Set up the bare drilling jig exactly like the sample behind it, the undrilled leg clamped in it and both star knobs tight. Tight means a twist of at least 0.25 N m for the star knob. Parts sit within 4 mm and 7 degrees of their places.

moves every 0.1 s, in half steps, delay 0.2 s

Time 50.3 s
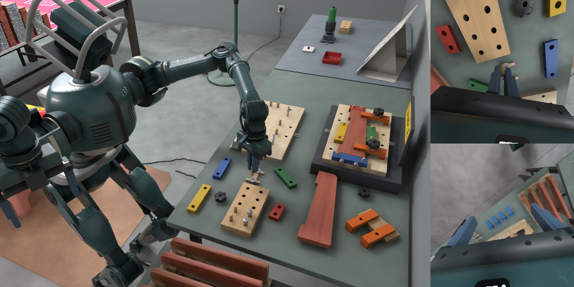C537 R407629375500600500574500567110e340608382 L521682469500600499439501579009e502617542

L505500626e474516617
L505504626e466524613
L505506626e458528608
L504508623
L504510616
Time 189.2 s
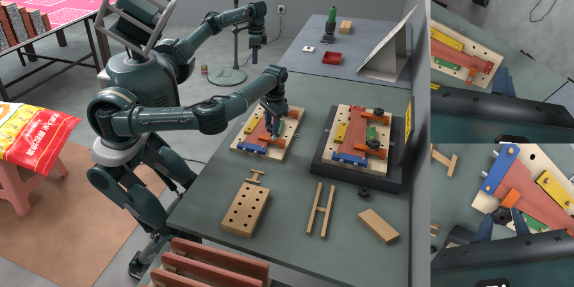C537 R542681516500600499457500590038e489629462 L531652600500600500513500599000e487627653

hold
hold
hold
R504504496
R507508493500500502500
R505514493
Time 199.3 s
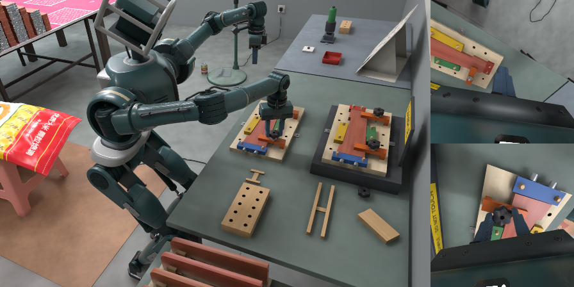C537 R544687516500600499400500498038e489624466 L531652600500600500513500599000e487627653

R502500500500536498500
hold
hold
hold
R502500500500472498510
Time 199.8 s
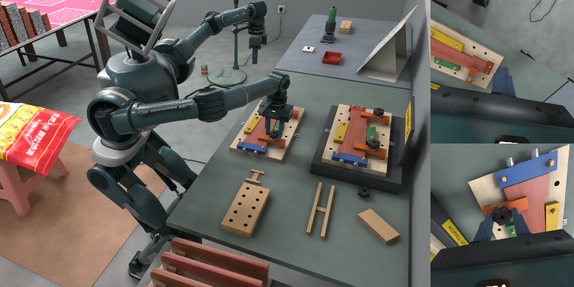C537 R544687516499600499412500547038e489622467 L531652600500600500513500599000e487627653

R502500500500442498509
R500500500500416500500
R498500500500396500500
R500500498500386500500
R500500500500384500500
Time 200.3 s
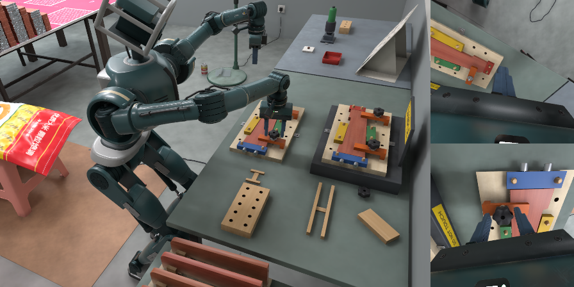C537 R544687516500600499400500510047e489624466 L531652600500600500513500599000e487627653

R500500500500386498500
R498500500500386498500
R500502500498386500500
R500502500498386500500
R500500500500386500500
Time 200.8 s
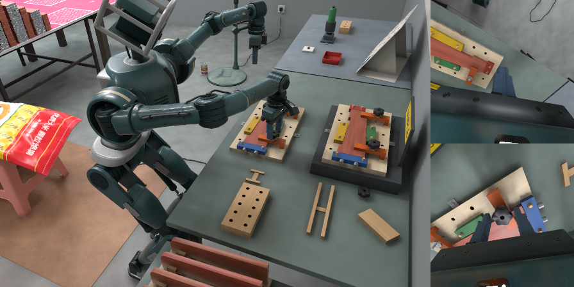C537 R544687516500600499445500416047e490626465 L531652600500600500513500599000e487627653

R500498500500386500500
R500500500500384500500
R500502500500384500500
R500500500500386500500e500500500
R500498500500386500500
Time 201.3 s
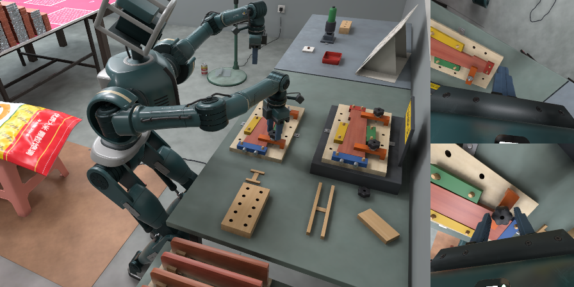C537 R544687516500600499549499413047e490629465 L531652600500600500513500599000e487627653

R500500500500386500500
R500500500500386500500
R500500500500386500500
R500500500500384500500
R500500500500386500500
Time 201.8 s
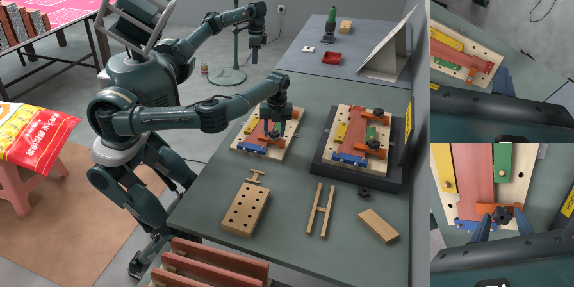C537 R544687516500600499600500503047e490630464 L531652600500600500513500599000e487627653

R500500500500386500500
R500500500500384500500
R500500500500388500500
R500500500500408500500
R500500500500436500460
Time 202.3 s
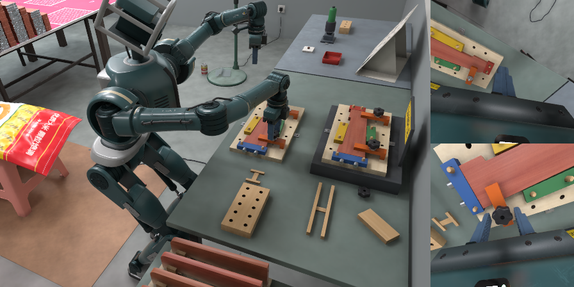C537 R544687516500600499543501590047e490632464 L531652600500600500513500599000e487627653

R500502500500488500460
R500502500500542500460
R500502500500582500490
R500502500500606500490
R500502500500614500490
